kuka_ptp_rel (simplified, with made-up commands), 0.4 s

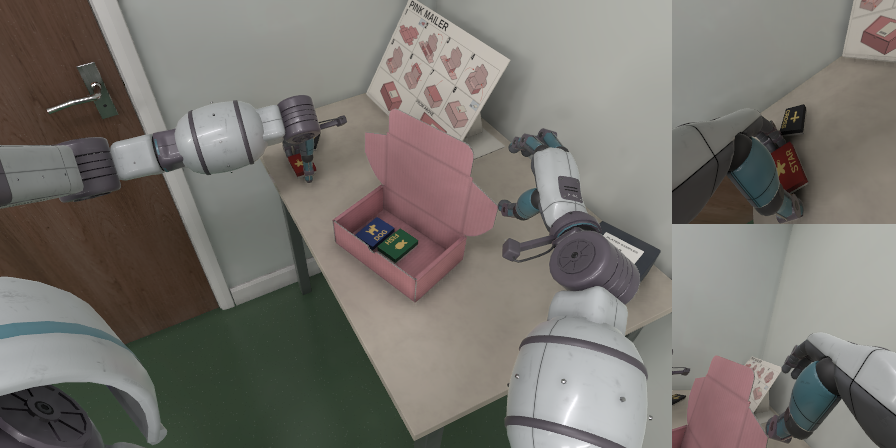R joints 44 41 -22 98 95 -30 -24, 792 -186 277, 39 67 -63, 67 26 70, 79, tips 21 8 153, 30 107 154, 6 107 154. L joints 57 36 -47 83 13 -96 94, 779 378 21, 1 3 -100, -40 -92 -3, 90, tips 21 -3 153, 30 -113 155, 6 -114 155. Torso joints 515. Base. Camera 150 -449 864, 45 52 -72, 70 -72 -7

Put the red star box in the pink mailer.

R: GRIP(78.5)
L: PTP_REL {A1 -0.01, A2 0.03, A3 0.01, A4 0.08, A5 0.01, A6 -0.04, A7 0.01}
L: GRIP(74.3)
L: SET_thumb({thumb_x 0.1, thumb_y -6.7, thumb_z 0.0})
L: SET_index({index_x 0.0, index_y 6.8, index_z 0.0})
L: SET_middle({middle_x 0.0, middle_y 6.7, middle_z 0.0})
